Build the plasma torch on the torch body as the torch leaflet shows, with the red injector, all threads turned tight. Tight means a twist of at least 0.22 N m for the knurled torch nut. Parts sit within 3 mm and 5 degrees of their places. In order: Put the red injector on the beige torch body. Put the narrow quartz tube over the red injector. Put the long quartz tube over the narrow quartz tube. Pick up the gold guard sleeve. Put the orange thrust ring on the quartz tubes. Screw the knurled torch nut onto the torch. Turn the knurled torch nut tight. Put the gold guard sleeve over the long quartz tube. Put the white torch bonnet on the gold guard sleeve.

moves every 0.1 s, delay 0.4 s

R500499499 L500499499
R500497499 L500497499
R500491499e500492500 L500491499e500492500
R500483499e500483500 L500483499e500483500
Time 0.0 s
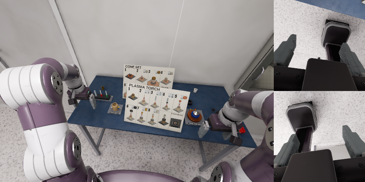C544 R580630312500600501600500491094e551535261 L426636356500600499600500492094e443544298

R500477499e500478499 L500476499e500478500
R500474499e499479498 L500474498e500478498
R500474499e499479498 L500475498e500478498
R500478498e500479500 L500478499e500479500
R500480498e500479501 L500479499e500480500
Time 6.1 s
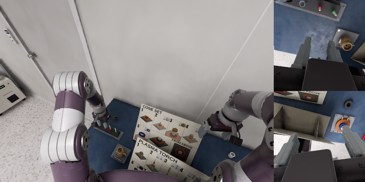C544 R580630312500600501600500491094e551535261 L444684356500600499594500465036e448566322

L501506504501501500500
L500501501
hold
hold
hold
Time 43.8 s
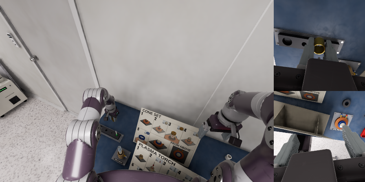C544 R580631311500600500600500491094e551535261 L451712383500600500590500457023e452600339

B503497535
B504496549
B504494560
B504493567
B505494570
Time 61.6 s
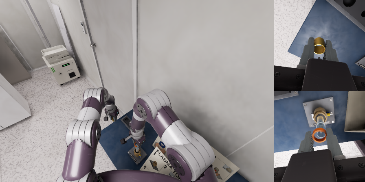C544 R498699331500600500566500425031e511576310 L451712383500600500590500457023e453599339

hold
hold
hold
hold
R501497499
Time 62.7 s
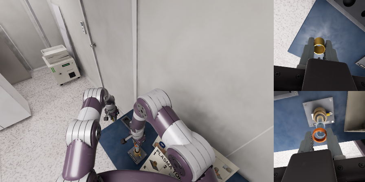C544 R498698330500600500566500425031e511576310 L451712383500600500590500457023e452599339

R501505499
R501504499
R500504499
R500504499
R501504499
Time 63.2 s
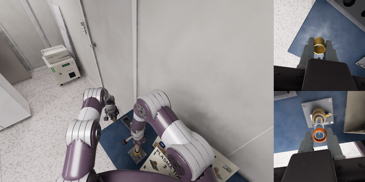C544 R499701330500600500566500425031e511577311 L451712383500600500590500457023e452599339

R501505499
R501505499
R501504499
R501504499
R501505499
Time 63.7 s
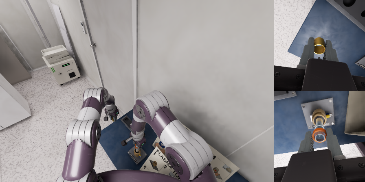C544 R498703330500600500566500425031e510579312 L451712383500600500590500457023e452599339

R501505498
R501504499
R501503499
R501502499
R501502499
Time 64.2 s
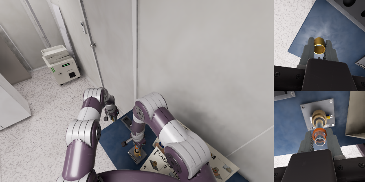C544 R499706330500600500566500425031e510582313 L451712383500600500590500457023e452599339

hold
R501502498
R501504498
R501499499
hold
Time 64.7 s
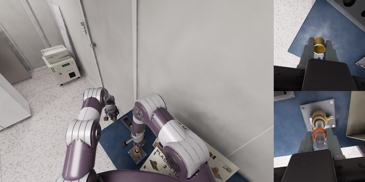C544 R499708330500600500566500425031e509584313 L451712383500600500590500457023e452599339

hold
hold
hold
hold
hold
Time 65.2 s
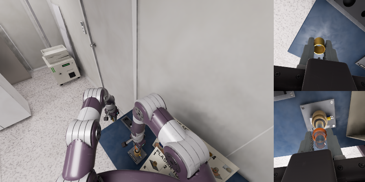C544 R499708330500600500566500425031e509584313 L451712383500600500590500457023e452599339

hold
R501498498
hold
R501500499
R501501499
R501502499
R500503499
R500504499
R501504499
R501504499
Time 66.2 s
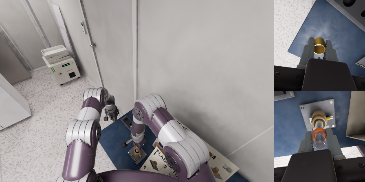C544 R499708330500600500566500425031e509584313 L451712383500600500590500457023e452599339

R501505499
R501505499
R501505499
R500504499
R500504499
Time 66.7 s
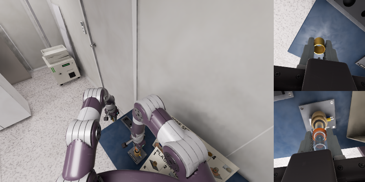C544 R499711330500600500566500424031e509586314 L451712383500600500590500457023e452599339

R501505498
R501505498
R501504499
R501504499
R501505499
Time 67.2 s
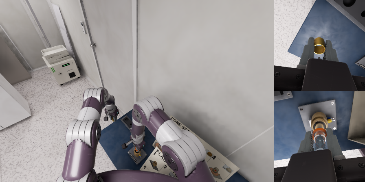C544 R498714330500600500566500425031e508589315 L451712383500600500590500457023e452599339

R501505499
R501505499
R501505499
R500505498
R501504498
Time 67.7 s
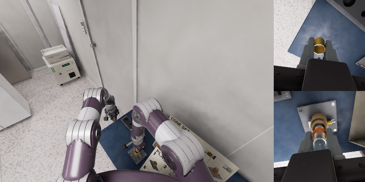C544 R498716330500600500566500424031e508592316 L451712383500600500590500457023e452599339

R501504499
R501505499
R501505499
hold
R501500499
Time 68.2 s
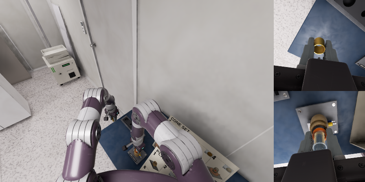C544 R498720330500600500566500425031e507595316 L451712383500600500590500457023e452599339

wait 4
R502500498
hold
hold
R502499499500500500526
hold
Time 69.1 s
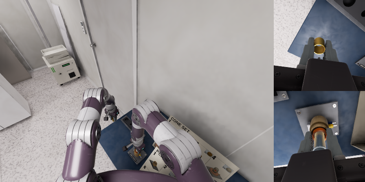C544 R498722330500600500566500425031e507597317 L451712383500600500590500457023e452599339

R501499499
hold
hold
hold
R501489499
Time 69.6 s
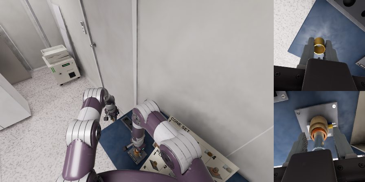C544 R499722330500600500566500424057e507596317 L451712383500600500590500457023e452599339

R501477499
R500462499
R501453499
R502453501
R505460505
R516466514
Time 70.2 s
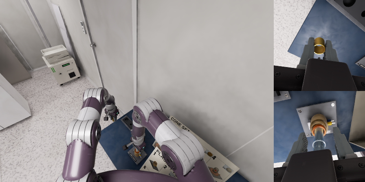C544 R499717330500600500566500424057e508592316 L451712383500600500590500457023e452599339

R528470523
R540475524
R548480519
R553485508
R554488499
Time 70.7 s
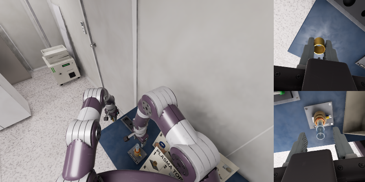C544 R503694334500600500566501425057e515573310 L451712383500600500590500457023e453599339

R554490491
R554492485
R552495479
R550496474
R548497470
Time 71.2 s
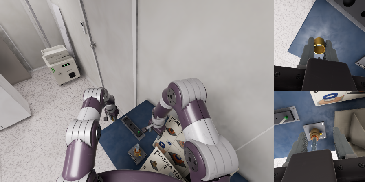C544 R529685340499600500566501425057e533565311 L451712383500600500590500457023e452599339

R547498467499500499505
R545499466
R543500464500500499503
R542501462
R541501460500500499504
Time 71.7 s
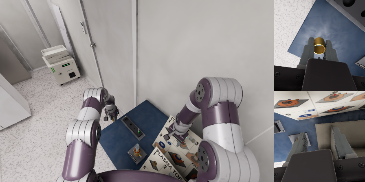C544 R555683327499600501566501425059e552559306 L451712383500600500590500457023e452599339

R539502459
R538503459499500500503
R538503460
R538502460500501500504
R537503459
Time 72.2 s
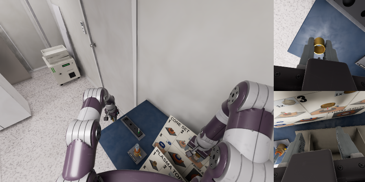C544 R578683308500600501566500425069e570557298 L451712383500600500590500457023e452599339

R537504458499500499504
R536506457499500499500
R535509457
R534512457e519514464
R534514457
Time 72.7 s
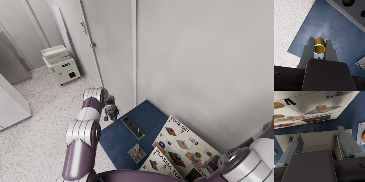C544 R597687286499600501566501425080e590560284 L451712383500600500590500457023e452599339

R532517458
R531521459499500499503
R529527461
R526532463
R522537467
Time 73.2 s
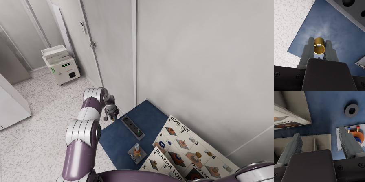C544 R613694263499600501566501425080e605567263 L451711383500600500590500457023e452599339

R517541471
R512543478500500499500
R508542484
R505532490
R502520494
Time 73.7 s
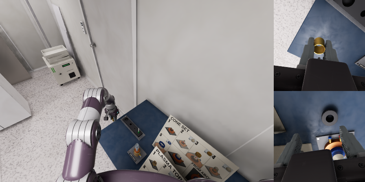C544 R625713245499600500566500425083e617584247 L451711384500600500590500457023e452599340

R501509497e483513503
Re484506504
Re485504504
Re486504504
hold
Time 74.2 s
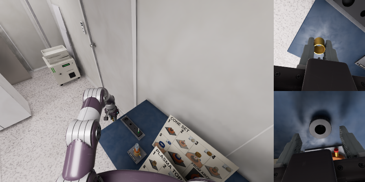C544 R628730239500600500566501425083e620603240 L451711384500600500590500457023e451599340

hold
R501504500500500500495
R502507500500500500486
R501509499
R500509499
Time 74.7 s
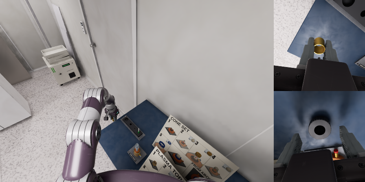C544 R628730239500600500566500425083e619604240 L451711384500600500590500457023e452599340

R499506499
R500502499
hold
hold
R499499500500500500460
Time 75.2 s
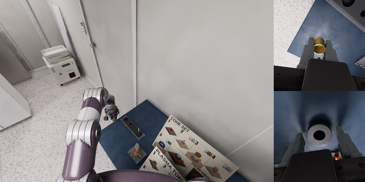C544 R629735239500600500566500425069e620608240 L451711384500600500590500457023e451599340

R499499500500500500460
R499499499500500500460
R499499499500500500490
R499499499500500500490
R499499499500500500490
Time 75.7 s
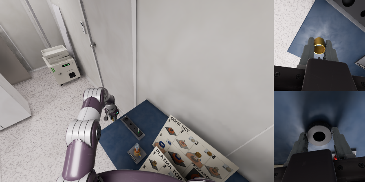C544 R629735239500600500566500425051e621609240 L451711384500600500590500457023e452599340

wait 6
R497499500
hold
hold
hold
R499489499
R498477500
R497463503
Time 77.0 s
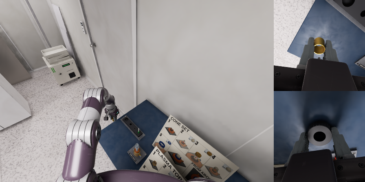C544 R629735239500600500566500425051e620609241 L451711384500600500590500457023e452599340

R495453507
R493449511500496500500
R490450514501492500500
R488458516501491501500
R487466517501492501500
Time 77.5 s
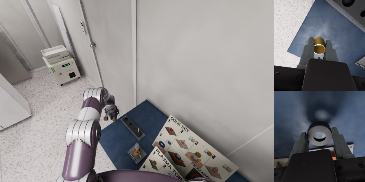C544 R629726240500600500566500425051e619600241 L451711384500600500590500457023e451599340

R487470517500493501500
R485474517500493501500
R485478517501493500500
R485479518501493500500
R482477523501492501500
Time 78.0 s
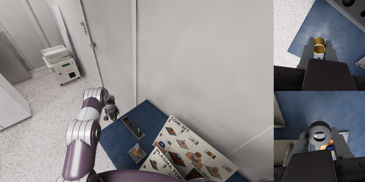C544 R625702247501600500574499433051e615576248 L451711384500600500590500457023e452599340

R477474531501491501500
R472474536501490501500
R469478539501488501500e470479530
R467482540502488501500e469484529
R465486539501489501500
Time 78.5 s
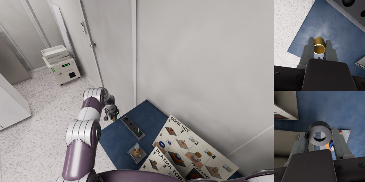C544 R618688258501600499582499443051e607562258 L451711384500600500590500457023e452599340

R466486540500489501500
R466487541500488501500
R464490541501488501500
R464492541501489501500
R463493540501489501500
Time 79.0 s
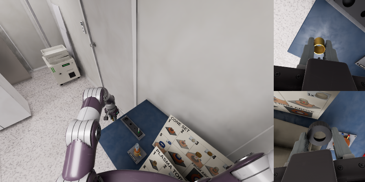C544 R604676279501600500592499460051e591550273 L451710383500600500590500457023e452598339

R462495539501489501500
R461496538501489501500
R461497538501489502500
R459499537501489502500
R458500535501488501500
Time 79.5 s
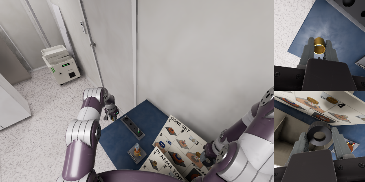C544 R586671301501600499598499480051e573547286 L451711383500600500590500457023e452598339

R457501533501488501500
R455502531501489501500
R454504529501489501500
R452505526500489501500
R451507523500489501500
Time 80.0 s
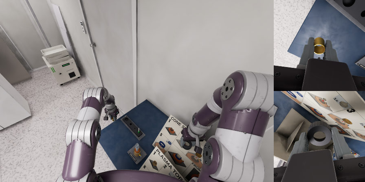C544 R565670321501600500600499501051e558548296 L451711383500600500590500457023e452598339

R450509519501489502500
R449511514501489502500
R448513508501488501500
R449516501500488501500
R450518494500489501500
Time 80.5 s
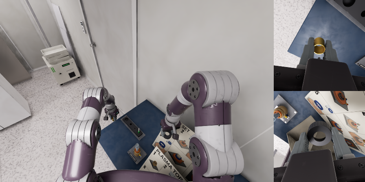C544 R540673336502600499598499521051e542553305 L451711383500600500590500457023e452598339

R453522486500490501500
R457525479500491501500
R467528478501494502500
R478530480
R488527486
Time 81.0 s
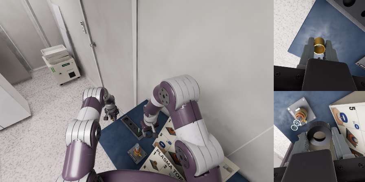C544 R516679340501600499592499539051e525561309 L451711383500600500590500457023e452598339

R496521493
R500512497
R501505498500500500500
hold
hold
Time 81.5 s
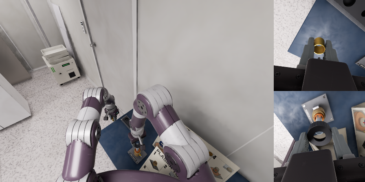C544 R498695330500600500587500549051e511572311 L451711383500600500590500457023e453598339

hold
hold
hold
R502499500
hold
